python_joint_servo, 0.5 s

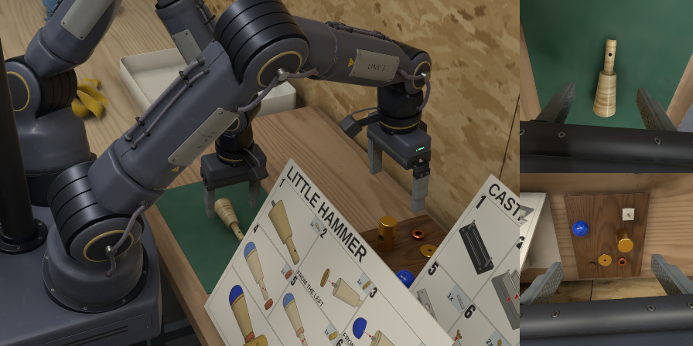R joints -1 37 6 81 -28 61 16, 562 -204 184, 10 0 -99, -4 100 0, 110. L joints -49 51 -18 113 -13 34 136, 355 14 51, 0 10 -99, -100 0 0, 76. Torso joints 576. Base. Camera -95 -1051 917, 36 75 -56, 91 -42 2
right.servo_j([-0.022, 0.646, 0.104, 1.416, -0.484, 1.061, 0.280])
right.gripper.move(0.110)
left.servo_j([-0.847, 0.887, -0.318, 1.966, -0.219, 0.591, 2.381])
left.gripper.move(0.076)
torso.move(0.576)
base.move(0.000, 0.000, 0.000)

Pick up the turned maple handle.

right.servo_j([0.082, 0.831, 0.209, 1.259, -0.554, 1.082, -0.280])
right.gripper.move(0.059)
left.servo_j([-0.831, 0.971, -0.319, 1.966, -0.217, 0.507, 2.380])
left.gripper.move(0.049)
